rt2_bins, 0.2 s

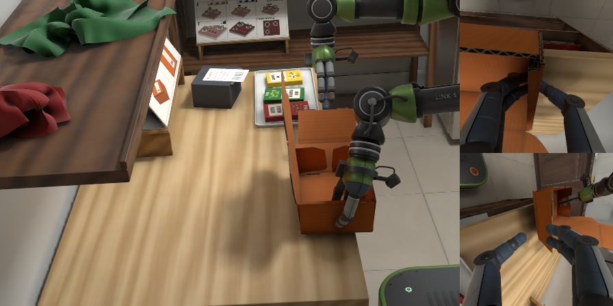R 385 -104 110, 3 83 -56, 2 56 83, 31, tips 0 -25 146, 12 23 147, -12 23 147. L 396 275 36, 31 1 -95, 3 100 2, 3, tips 0 5 144, 12 -15 146, -12 -15 146. Base. Camera 525 1422 912, 6 -85 -52, -100 -2 -8

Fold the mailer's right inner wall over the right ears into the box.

0 130 138 107 130 129 128 192 128 128 128 128 128 128 128 128 128 128 128 128 128 128 128 255 128 128 128 128 128 128 128 128 128 128 128 128
